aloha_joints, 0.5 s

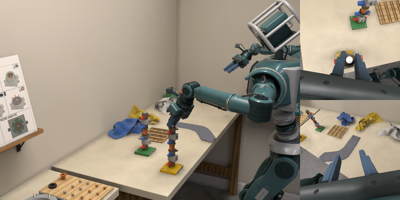R joints 68 117 -59 132 -47 42 -36, 356 -332 1147, 63 53 -57, 64 -76 -1, 43. L joints 85 102 -81 122 -86 61 -2, 394 411 1045, 49 -19 -85, -37 -93 0, 21. Torso joints 422. Base. Camera -209 1794 1605, 44 -85 -29, -89 -46 0
[1.491, 1.778, -1.421, 2.126, -1.501, 1.071, -0.037, 0.19, 1.181, 2.050, -1.036, 2.301, -0.813, 0.730, -0.620, 0.39, 0.422, 0.000, 0.000, 0.000]

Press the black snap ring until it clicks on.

[1.483, 1.773, -1.411, 2.124, -1.497, 1.077, -0.033, 0.19, 1.183, 2.050, -1.033, 2.300, -0.810, 0.734, -0.620, 0.39, 0.421, 0.000, 0.000, 0.000]
